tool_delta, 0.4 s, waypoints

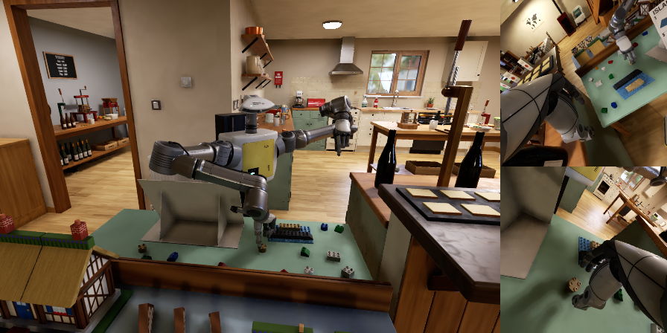R 53 584 882, 0 100 0, 45 0 89, 60, tips 12 13 134, 25 90 136, 7 88 135, -11 43 71. L 414 297 1177, 0 100 0, 13 0 99, 34, tips 13 -16 134, 16 -85 135, 7 -47 80, -11 -44 71. Base. Camera 637, 0 30 95, 100 0 0

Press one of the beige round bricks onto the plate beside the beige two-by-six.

R500500506500500500487t501506500i500494500m500495499r500500500 L500500500500500500499t500500500i500500500m500500500r500500499 B500500500
